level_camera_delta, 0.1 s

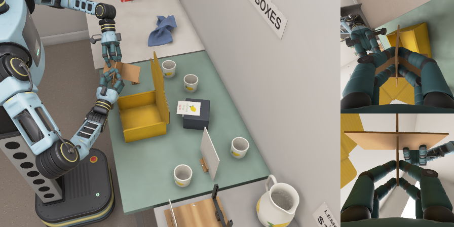R -224 862 910, 26 -26 93, -96 0 27, 0, tips 19 -6 130, 19 7 131, -19 7 130, -19 -7 130. L -244 879 991, 15 67 -73, 20 70 68, 0, tips 19 6 130, 19 -6 131, -19 -7 131, -19 6 131. Base. Camera 1107, 0 78 63, 100 0 0

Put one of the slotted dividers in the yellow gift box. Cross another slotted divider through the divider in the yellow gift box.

R500500500500500500501t500497500i500503500m500503500r500497500 L500500500500500500500t500481489i500532478m500534476r500466476 B500500500
